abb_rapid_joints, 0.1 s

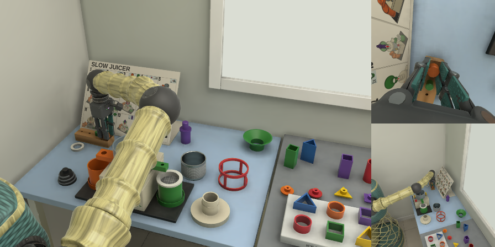R joints 105 3 65 66 -66 -76 -26, 864 156 58, 0 -1 -100, -99 13 0, 24. Torso joints 504. Base. Camera -293 -594 926, 80 28 -53, 32 -95 -1
MoveAbsJ [105.3,2.8,65.3,65.7,-65.7,-76.0,-26.1], vmax, fine, tool0;
g_MoveTo 24.2;
Set_torso [504.3];
Set_base [0.0,0.0,0.0];

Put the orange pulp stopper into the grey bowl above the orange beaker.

MoveAbsJ [107.5,4.0,65.4,68.1,-64.6,-76.6,-25.4], vmax, fine, tool0;
g_MoveTo 1.5;
